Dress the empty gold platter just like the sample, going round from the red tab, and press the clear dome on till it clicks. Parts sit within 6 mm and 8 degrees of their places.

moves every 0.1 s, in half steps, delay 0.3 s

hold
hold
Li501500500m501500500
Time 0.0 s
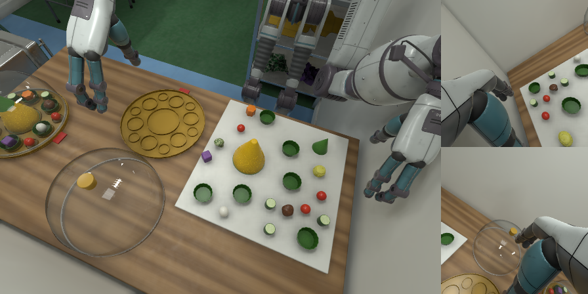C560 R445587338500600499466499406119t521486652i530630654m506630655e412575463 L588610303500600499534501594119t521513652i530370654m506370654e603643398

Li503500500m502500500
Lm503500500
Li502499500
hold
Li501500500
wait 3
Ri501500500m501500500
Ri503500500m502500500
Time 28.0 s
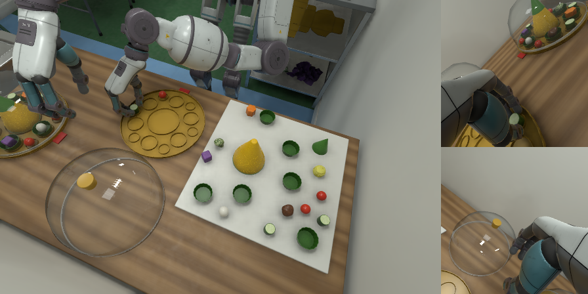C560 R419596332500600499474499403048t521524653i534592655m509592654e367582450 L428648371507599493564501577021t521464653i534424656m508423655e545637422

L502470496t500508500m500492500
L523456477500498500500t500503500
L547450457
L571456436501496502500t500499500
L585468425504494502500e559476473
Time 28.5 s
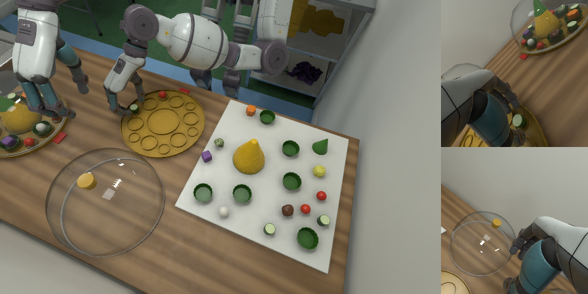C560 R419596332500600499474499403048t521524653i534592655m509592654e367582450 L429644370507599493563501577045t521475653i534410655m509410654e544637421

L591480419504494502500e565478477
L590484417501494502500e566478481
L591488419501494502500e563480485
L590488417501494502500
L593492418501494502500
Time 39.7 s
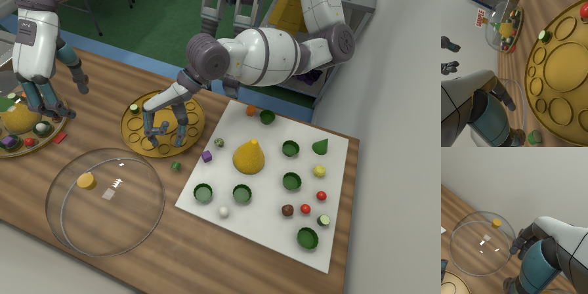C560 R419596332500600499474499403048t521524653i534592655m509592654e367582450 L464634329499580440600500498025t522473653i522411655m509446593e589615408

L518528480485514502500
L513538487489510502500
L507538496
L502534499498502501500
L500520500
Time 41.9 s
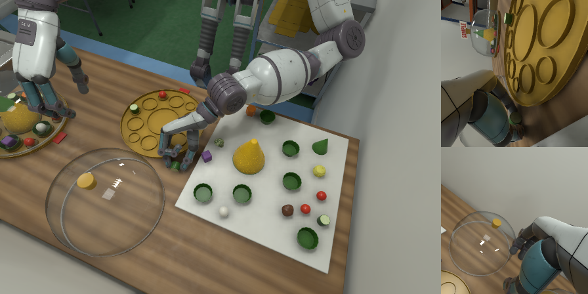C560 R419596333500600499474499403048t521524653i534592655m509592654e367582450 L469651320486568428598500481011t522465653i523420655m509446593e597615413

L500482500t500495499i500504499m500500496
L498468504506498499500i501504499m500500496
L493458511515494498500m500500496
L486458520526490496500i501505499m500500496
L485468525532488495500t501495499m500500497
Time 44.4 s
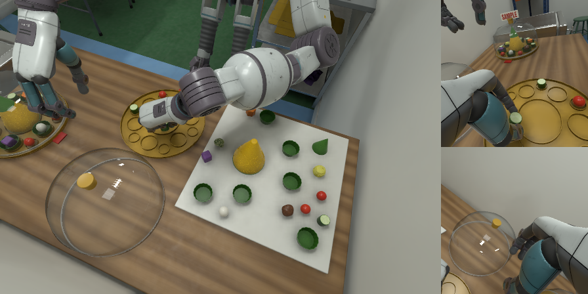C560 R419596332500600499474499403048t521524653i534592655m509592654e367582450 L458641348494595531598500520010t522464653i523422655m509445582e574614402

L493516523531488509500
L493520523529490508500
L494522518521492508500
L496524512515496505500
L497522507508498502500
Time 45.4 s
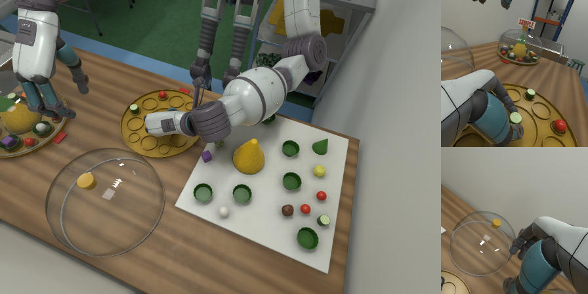C560 R419596332500600499474499403048t521524653i534592655m509592654e367582450 L454648358477573564594500535010t522464653i523422655m509445582e571624410

L500510500t500499500i500501500
L500512500t500501500i500499500
L500510500
Lt500501500i500499500
Lt500501500i500499500
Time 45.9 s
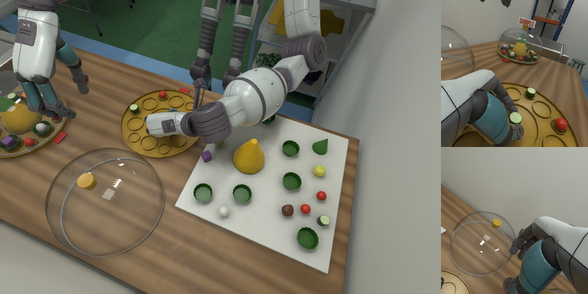C560 R419596332500600499474499403048t521524653i534592655m509592654e367582450 L454649358477574564594500535011t522464653i523421655m509445582e571624411

Lt500503500i499497500
Lt500508500i499493500m500500503
Lt500509500i499493500m500501506
Lt499508500m500499505
Lt500505500m500500503
L500494500t500502500i500499500m500500503
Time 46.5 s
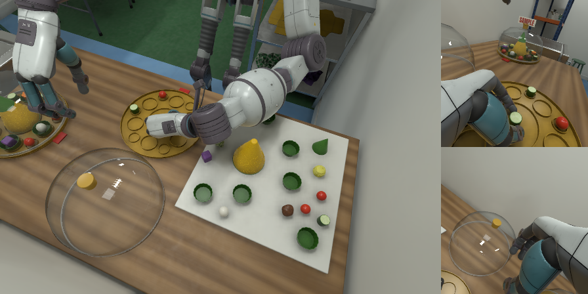C560 R419596332500600499474499403048t521524653i534592655m509592654e367582450 L454650358477574564594500535018t522469653i523417655m509445583e571625411

L500482500m500500503
L498474501495500499500t500497500
L498474501485500495500m499500502
L498478504476500491500t500497500
L499480505470500490500m500501502
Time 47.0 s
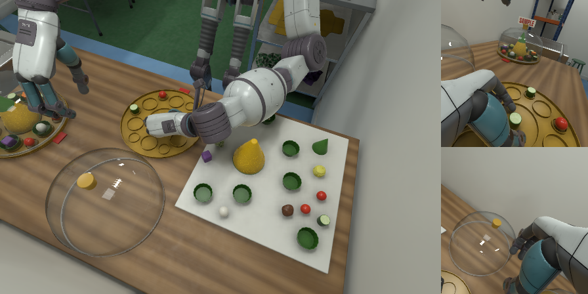C560 R419596332500600499474499403048t521524653i534592655m509592654e367582450 L454649359477574564594500535028t522476653i522411655m509445590e571624411

L500482507467500488500
L499480505467500488500
L497480507467500488500e524480490
L497482507467500488500
L497484507467500488500
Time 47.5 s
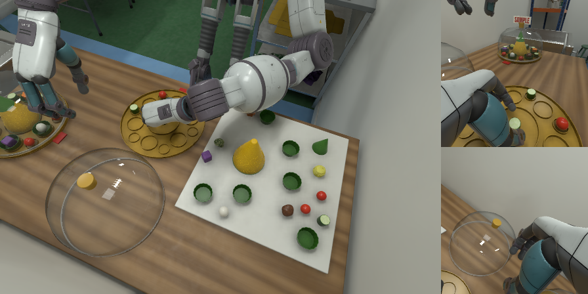C560 R419596332500600499474499403048t521524653i534592655m509592654e367582450 L454644359482586548594500535024t522473653i522411655m509446592e576622409

L500484507467500488500
L500484507468500489500
L497484507469500488500
L497488507473500491500
L498490504479502492500
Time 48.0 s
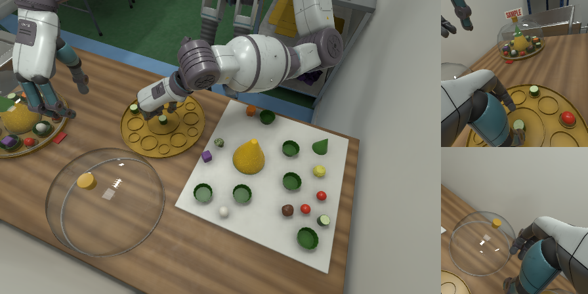C560 R419596332500600499474499403048t521524653i534592655m509592654e367582450 L454640359492598520594500535024t522473653i522411655m509446593e580617407

L499496503488502496500
hold
hold
L500500500500500500500
Lt500504501i500494501m499500505
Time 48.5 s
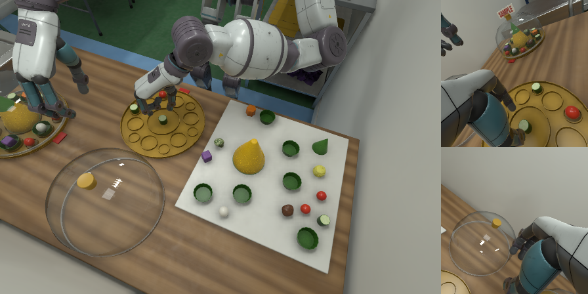C560 R419596333500600499474499403048t521524653i534592655m509592654e367582450 L454637359500600500594501534024t522473653i522411655m509446593e581616406

Lt499516502i502484502m499495525
Lt500527502i505473502m498469551
Lt500534498i510468498m499441553
Lt500525496i508477496m500433530
Lt500513497i506489497m503461508
Lm502480500
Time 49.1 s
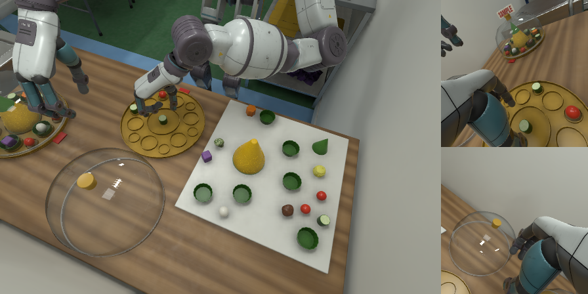C560 R419596332500600499474499403048t521524653i534592655m509592654e367582450 L454637359500600499594501534053t521489655i524393657m507439624e581616406

hold
hold
Lt500498501i500504501m500502500
Lt500495501i500508501m500506499
L500500500500498500500t500492501i500510500m500509499
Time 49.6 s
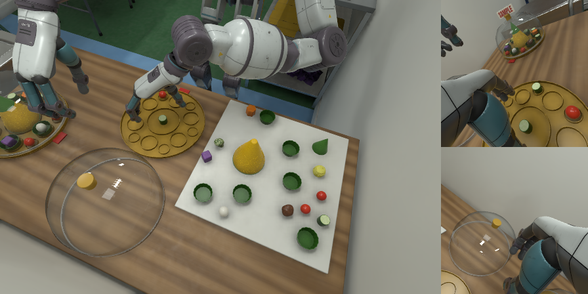C560 R419596332500600499474499403048t521524653i534592655m509592654e367582450 L454637359500600500594501534119t521514652i534370654m509371655e581616406

Lt500490501i500510500m500510500
L501498502500498500500t500489501i500509500m500510501
L501498502500498500500i500510500m501510500
L502498499500496500500i500510500m501510500
L502500499500496500500t500498498i500510500m500511500
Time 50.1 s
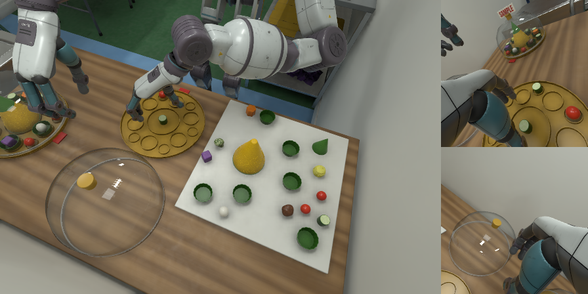C560 R419596332500600499474499403048t521524653i534592655m509592654e367582450 L454637359500600500594501535101t521504653i534384655m509381654e581616406

L500498500500494500500t500494499i500510500m500511500
L500498500500494500500t500491500i500511500m500511500
L498498501500494500500t500490500i500511500m500510500
L500498500500494500500t500490500i500505500m500506500
L501498502499494498500t500490500i500505500m500505500
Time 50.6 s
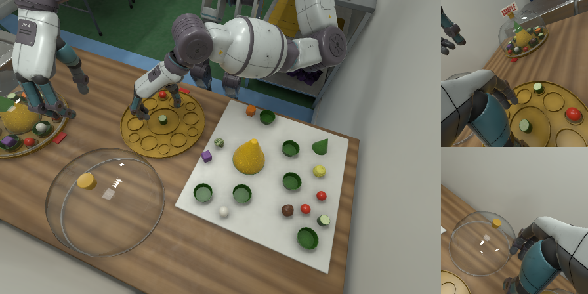C560 R419596332500600499474499403048t521524653i534592655m509592654e367582450 L454637360499600500592501539074t521494653i534401655m509399655e581616406

L501498502499492498500t500489500m500505500
L499502503500494500500t501500500i500501500m500501500
L500506500500496500500t500497499i500503499m500504499
L500512500t500498500i500501500m500501500
L500516500t500495500
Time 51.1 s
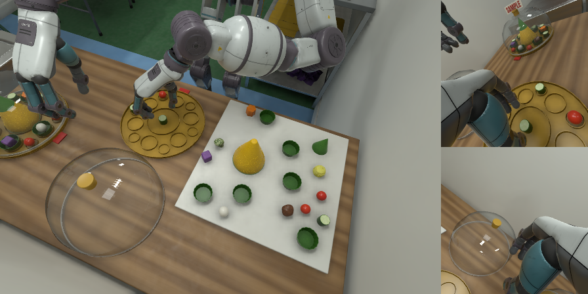C560 R419596332500600499474499403048t521524653i534592655m509592654e367582450 L454636360500600499590500544048t521478653i534411655m509410655e581617406

L500518500t500499500
L500516500t500495499i500502499m500502499
L500514500t500498500i500499500m500499500
L500514500t500497500i500501500m500501500
L500512500t500500501i500498501m500499501
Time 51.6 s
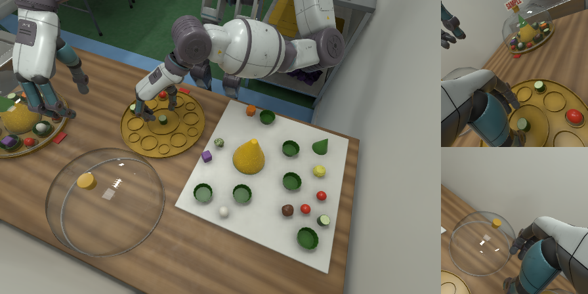C560 R419596332500600499474499403048t521524653i534592655m509592654e367582450 L454639360500600499589500545044t522476653i534412655m509411654e581618408

L500512500i500499500
L500508500
L500508500
hold
hold
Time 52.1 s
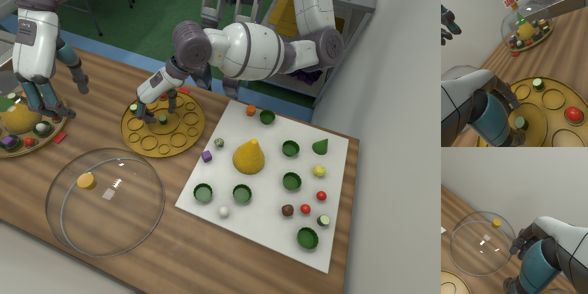C560 R419596332500600499474499403048t521524653i534592655m509592654e367582450 L454642360500600499589500545042t522473654i534411655m509411655e581619409

hold
L500510500t500497499i500501500m500503499
L500520500t500494499i500504500m500506499
L500526500
L498518501i500504500m500504500
L498510501t499497500i500504500m500504500
